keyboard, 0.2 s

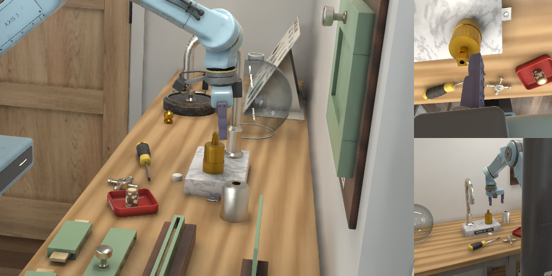R 59 414 1349, 10 100 -2, -2 -2 -100, 72. Base. Camera 1415, 2 32 95, 100 -6 0

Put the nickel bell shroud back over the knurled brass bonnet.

> d4 f7 s41 k1 e4 l6
